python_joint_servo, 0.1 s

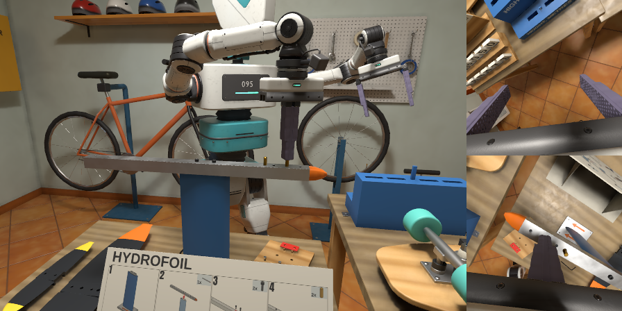R joints 110 13 -107 45 -68 95 43, 607 -154 418, 1 0 -100, -22 -98 0, 0. L joints 124 72 -95 108 -87 99 -25, 457 392 481, 34 8 -94, -80 -50 -33, 128. Torso joints 376. Base. Camera 1102 -547 588, -86 44 -27, 46 89 1
right.servo_j([1.920, 0.223, -1.860, 0.793, -1.190, 1.660, 0.757])
right.gripper.move(0.000)
left.servo_j([2.159, 1.264, -1.653, 1.885, -1.519, 1.732, -0.429])
left.gripper.move(0.128)
torso.move(0.376)
base.move(0.000, 0.000, 0.000)

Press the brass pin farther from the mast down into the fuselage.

right.servo_j([1.909, 0.223, -1.863, 0.793, -1.192, 1.653, 0.754])
left.servo_j([2.158, 1.261, -1.654, 1.882, -1.519, 1.732, -0.429])
